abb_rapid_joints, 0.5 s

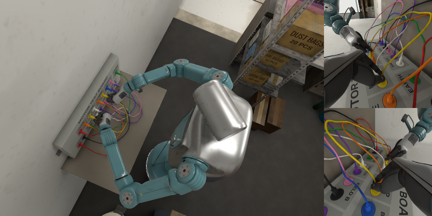R joints 51 28 -60 94 41 -39 -49, 581 -46 181, 78 0 -62, 0 100 0, 0, tips 16 38 125, 17 52 126, 7 44 70. L joints 44 34 -50 97 50 -40 -63, 581 103 186, 79 0 -61, 0 100 0, 0, tips 16 -37 124, 16 -55 125, 7 -44 70. Torso joints 419. Base. Camera 225 421 1346, 3 -42 -91, -92 -37 14
T_ROB_R: MoveAbsJ [51.1,27.9,-60.2,93.8,40.9,-38.8,-49.4], vmax, fine, tool0;
T_ROB_R: g_MoveTo 0.0;
T_ROB_R: Set_thumb [16.1,37.8,124.7];
T_ROB_R: Set_index [17.4,52.5,126.0];
T_ROB_R: Set_middle [6.7,43.8,70.2];
T_ROB_L: MoveAbsJ [44.3,33.6,-49.9,97.0,49.7,-39.6,-62.7], vmax, fine, tool0;
T_ROB_L: g_MoveTo 0.0;
T_ROB_L: Set_thumb [15.7,-37.2,124.3];
T_ROB_L: Set_index [16.3,-54.5,125.4];
T_ROB_L: Set_middle [6.6,-43.6,69.5];
Set_torso [418.8];
Set_base [0.0,0.0,0.0];

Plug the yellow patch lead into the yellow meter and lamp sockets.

T_ROB_R: MoveAbsJ [54.3,26.9,-61.3,87.6,46.4,-36.3,-54.0], vmax, fine, tool0;
T_ROB_R: Set_thumb [16.6,52.8,119.7];
T_ROB_R: Set_index [18.9,37.4,120.2];
T_ROB_R: Set_middle [6.7,43.9,64.4];
T_ROB_L: MoveAbsJ [47.8,31.9,-50.9,90.5,54.6,-38.2,-67.6], vmax, fine, tool0;
T_ROB_L: Set_thumb [15.4,-43.8,122.2];
T_ROB_L: Set_index [17.3,-48.0,122.8];
T_ROB_L: Set_middle [6.6,-43.6,66.5];
Set_base [-0.2,0.0,0.0];
